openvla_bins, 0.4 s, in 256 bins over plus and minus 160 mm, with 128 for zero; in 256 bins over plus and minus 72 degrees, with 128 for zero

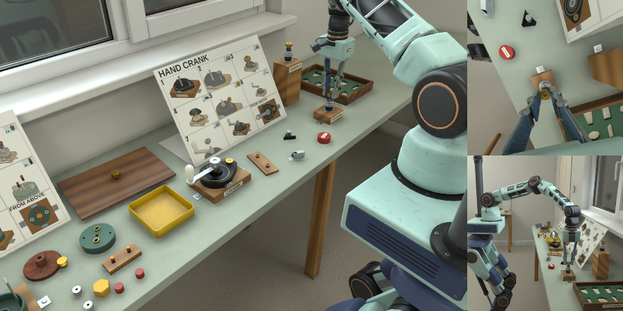R 329 -220 1275, 4 82 57, -64 -42 64, 24. Camera 1418, -3 -81 -58

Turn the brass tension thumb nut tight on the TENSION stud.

128 128 128 132 194 175 39
